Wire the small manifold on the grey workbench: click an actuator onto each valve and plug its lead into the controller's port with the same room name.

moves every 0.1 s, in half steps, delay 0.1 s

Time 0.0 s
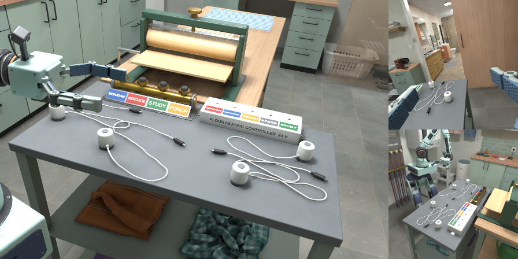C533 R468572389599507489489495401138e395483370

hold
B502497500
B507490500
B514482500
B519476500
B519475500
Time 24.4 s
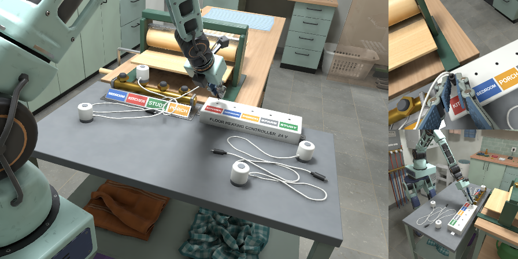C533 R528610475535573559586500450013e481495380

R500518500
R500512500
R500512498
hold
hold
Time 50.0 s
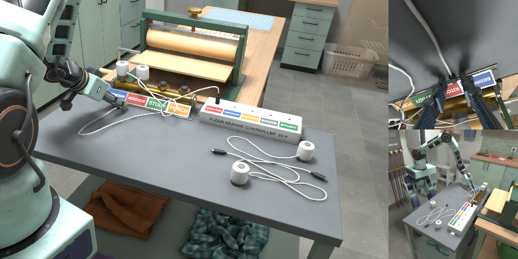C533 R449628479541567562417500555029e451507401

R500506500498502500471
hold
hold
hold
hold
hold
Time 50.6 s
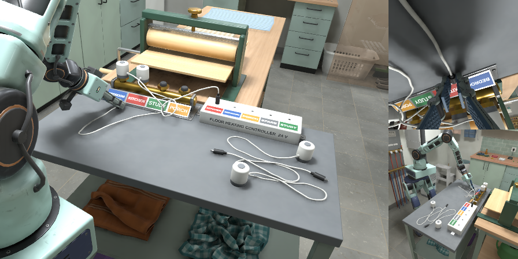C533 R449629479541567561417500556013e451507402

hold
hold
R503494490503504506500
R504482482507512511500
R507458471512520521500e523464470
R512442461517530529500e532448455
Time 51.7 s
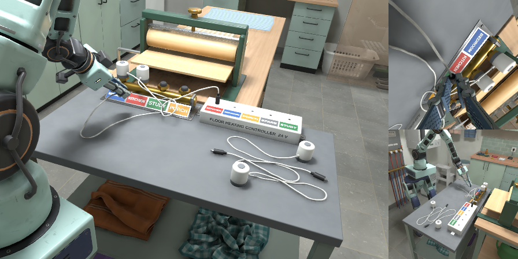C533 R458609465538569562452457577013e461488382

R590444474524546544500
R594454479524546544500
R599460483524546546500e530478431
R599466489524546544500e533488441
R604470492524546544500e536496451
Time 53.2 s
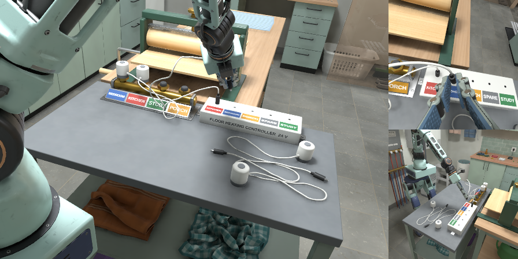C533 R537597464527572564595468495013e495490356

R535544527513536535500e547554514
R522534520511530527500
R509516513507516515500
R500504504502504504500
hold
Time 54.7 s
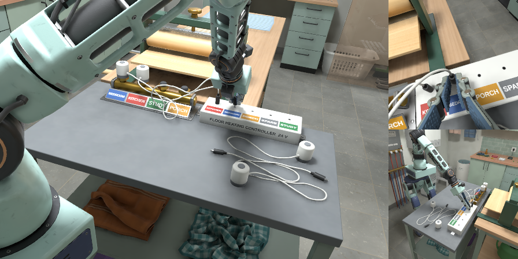C533 R543614471525573564594498465013e507506361

R500512500
hold
R500512500
hold
hold
R500520498
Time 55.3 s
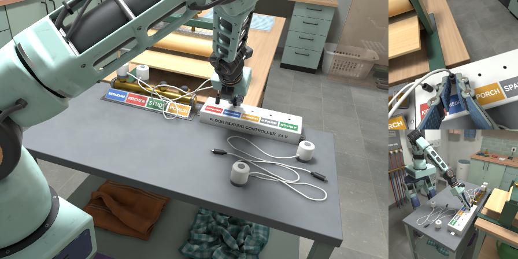C533 R543614471525572565594499465013e510509359

R498526498
R498538496
R498548496
R496552498
R495556494
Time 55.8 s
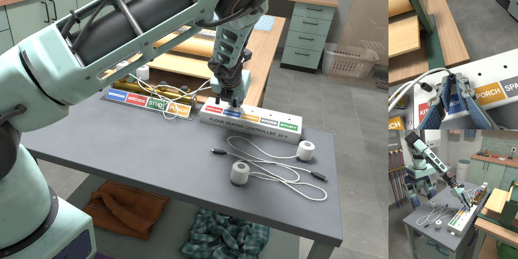C533 R543616470526570566594498465013e514513356

hold
hold
R496538496
R498526498
R498510500
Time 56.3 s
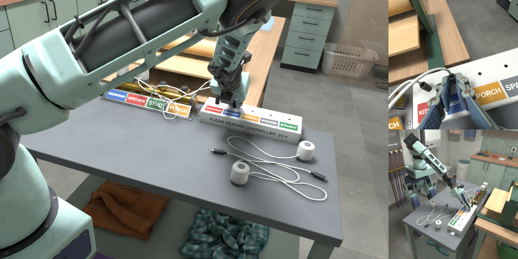C533 R543616470526570566594499465012e516515355

R498498500
R498494500
hold
hold
R500498500
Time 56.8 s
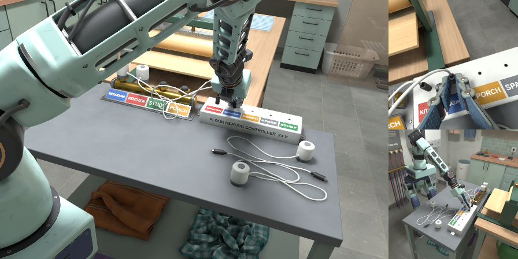C533 R543616471525573564594499465012e510509360

hold
hold
hold
R500500500
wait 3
R500500500500500500512
hold
hold
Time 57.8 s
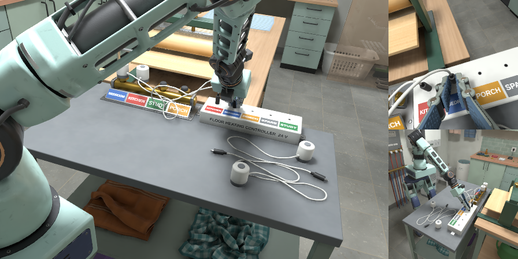C533 R543616471525573564594499465016e510509360

hold
hold
R497494494
R495484486
R497472470500502500500
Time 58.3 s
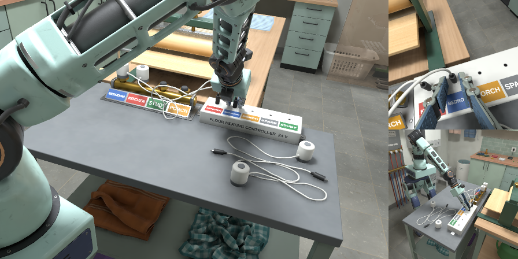C533 R543615470525573564594499465025e510509360

R502464452498506500513
R520462430498510500500
R536468412498514502531
R555480401498518502500
R569490397496520502517
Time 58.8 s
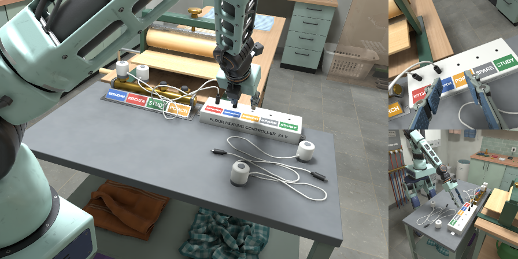C533 R548606452530574561590499457055e506499348

R579500398496520502500
R584506404498520502500
R584514412498520500500
R585520422500520500500
R577526439500518500500
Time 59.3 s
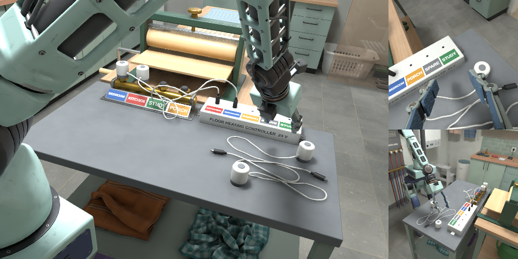C533 R570607427540575553581499441066e505494338

R566528456500514500500
R540520478500508498500
R517508490
hold
R500498502
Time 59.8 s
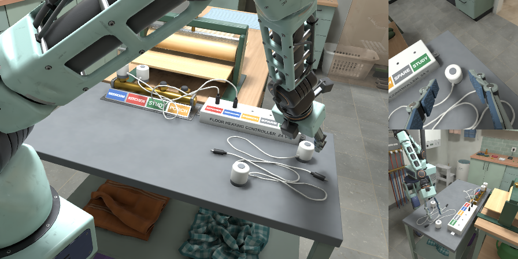C533 R582612418544575550575499434066e511501332

hold
hold
R502504504
R505512508500502500500
R513522513
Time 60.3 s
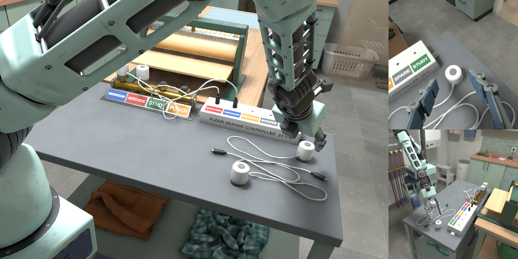C533 R583612419545575549575499434066e512501333

R520532518
R522538524
R522536524
R518526518
R513520513
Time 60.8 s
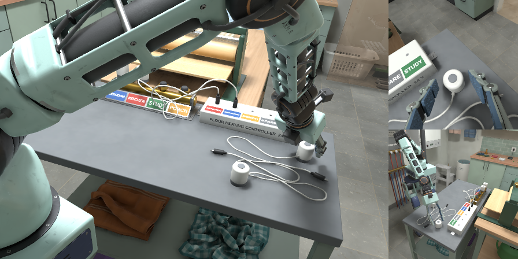C533 R588621424545575549575499433066e517509337

R509512507
hold
R500500500
R500500500500500500460
R500500500500500500460
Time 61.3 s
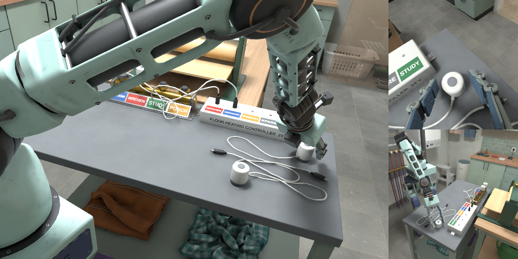C533 R589623426545575549574499433066e519513339

R500498500500500500460
R500500500500500500460
R500500500500500500460
R500500500
hold
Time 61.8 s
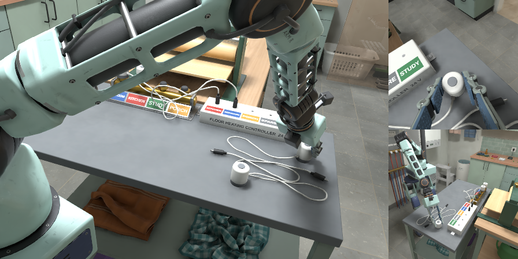C533 R589623426545575549574499433040e518512339

hold
R494490503498498500500
R486476505498494502500
R473454511496488502500
R457436516496482500500
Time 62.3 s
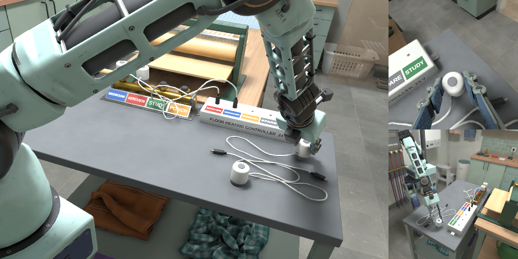C533 R587620427542575550577500436040e515508344

R436428522494478501500
R418432524494476503500
R407444533494474505500
R397452538496472504500
R393462540498472502500
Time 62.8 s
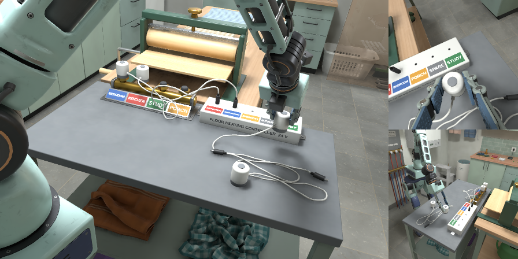C533 R567603434529578555589499454040e494491358

R391466542498472502500
R392470544498472502500
R394474544500472502500
R390478546502470502500
R394482548502472502500
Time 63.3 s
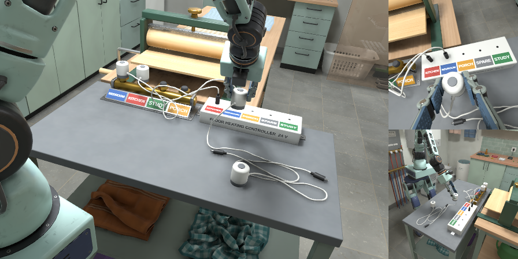C533 R537594445514579560598499478040e481482358

R395486554504472502500
R397488556504472500500
R405492561506474499500
R414496564506476499500e503508516
R435500560506480501500
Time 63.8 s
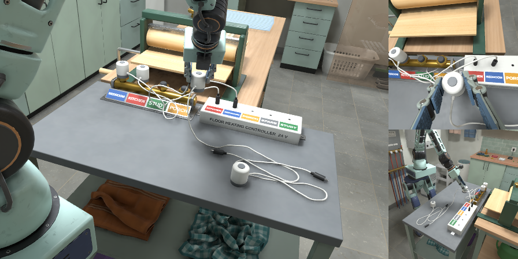C533 R509591460498577564600499503040e475479359

R456500550504484502500
R477500530504490500500
R493500511502496500500
hold
hold
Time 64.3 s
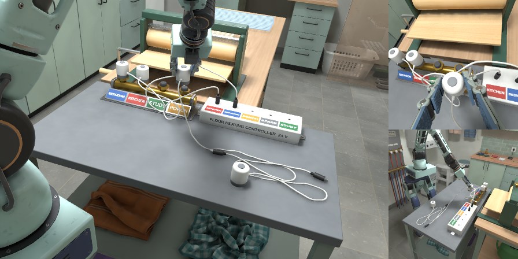C533 R501591469491575566599499514040e476482363

hold
hold
R497494492500496500500
R492490483500492500500
R489484469500488500500
R486478461498482498500
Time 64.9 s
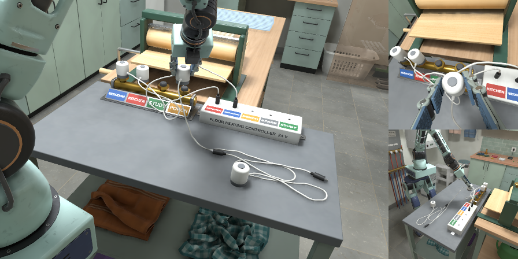C533 R500590467489575565599499516040e476481362

R483472467498476500500
R480470484500474500500
R487474509500474500500
R495480529500478500500
R503492536500488502500
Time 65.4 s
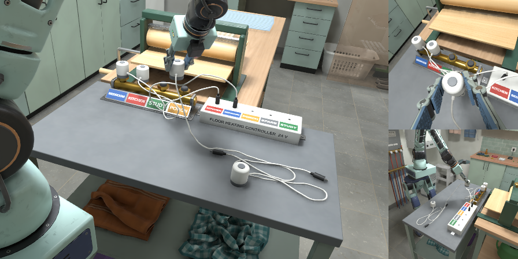C533 R496583461477576561593498537040e475479359

R509498531502496500500
R508500519
hold
hold
hold
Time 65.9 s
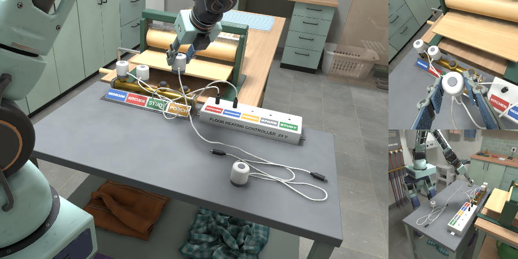C533 R497583468473575560591499542040e477482363

hold
hold
hold
hold
hold
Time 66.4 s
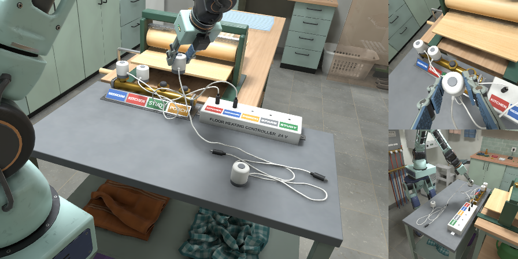C533 R497582468473575560591498542040e477482363

R503502510
R506508522
R511522537
R517532549
R517544555
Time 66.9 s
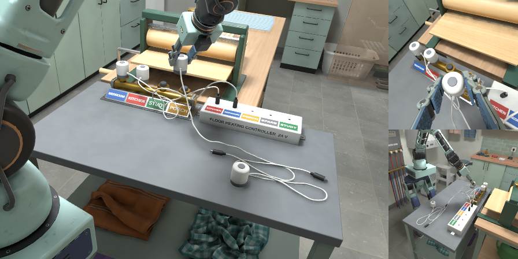C533 R499586473473576560591499542040e479485367

R515550555
R514552547
R511550537
R508542523
R503534512
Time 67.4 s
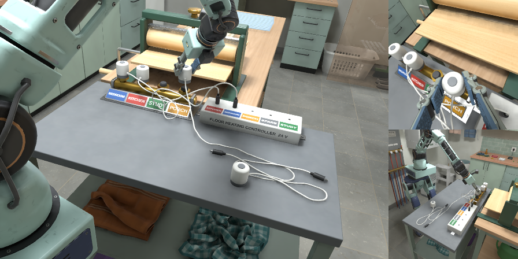C533 R503599486473576560591499542040e486498379

R500524504
R500518500
R500512498
R500510498
hold
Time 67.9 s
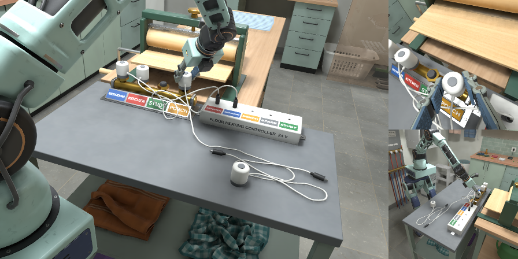C533 R503604487474575560591498542040e488502381

R500508500
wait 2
R500514498
R500522498
R498530498
R498538498
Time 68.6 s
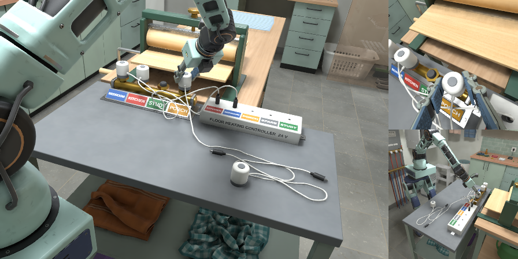C533 R503605487474575561591498542040e489503381

R498538498
hold
R498528500
R498520500
R500510502
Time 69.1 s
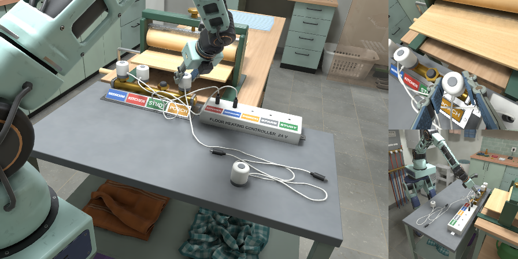C533 R503605487474574562591498542040e489503381

R500502502
R500500502
hold
hold
R500504500
R500510500
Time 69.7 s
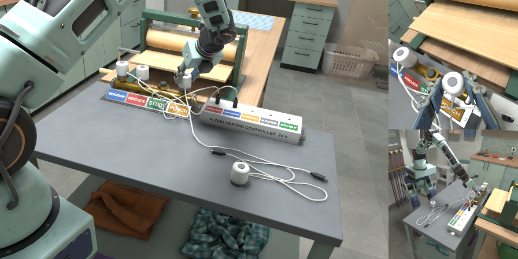C533 R503605487474575560591498542040e488503381

R498518498
R498526498
R498534498
R496540498
R496542498
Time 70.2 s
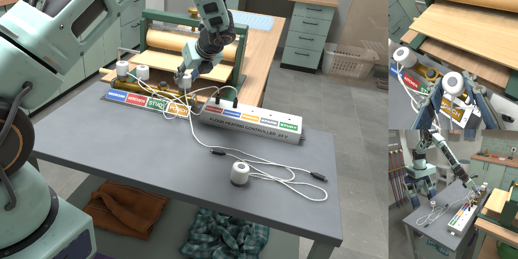C533 R503605487474574562591497542040e489503381

hold
hold
hold
R496544498
R498548496
